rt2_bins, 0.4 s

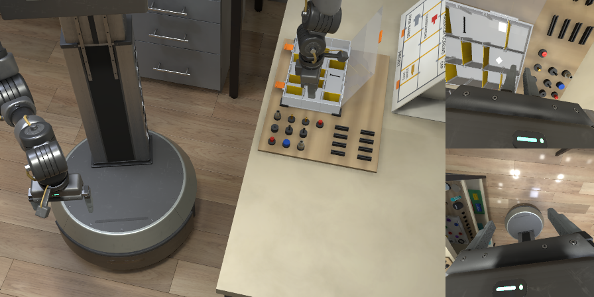R 519 -52 157, 0 0 -100, 0 -100 0, 110. L 142 622 87, 4 12 -99, 95 -30 0, 16. Base. Camera 1341 258 1554, -57 5 -82, 8 100 1

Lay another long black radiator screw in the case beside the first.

0 128 128 128 128 128 128 0 177 84 123 108 135 127 209 128 128 128
